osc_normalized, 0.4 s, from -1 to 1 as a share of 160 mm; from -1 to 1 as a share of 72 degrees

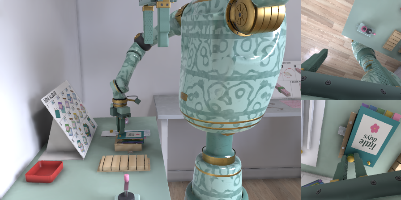R 330 -330 852, 1 0 -100, -34 94 -1, 17. L 333 318 1292, 0 0 -100, 0 -100 0, 110. Base. Camera 495 935 1321, -23 -94 -25, -97 24 -1

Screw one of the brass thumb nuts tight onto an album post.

[0.000, -0.001, -0.001, 0.004, -0.002, -0.617, 1.00, 0.000, 0.000, 0.000, 0.000, 0.000, 0.000, -1.00, 0.000, 0.000, 0.000]
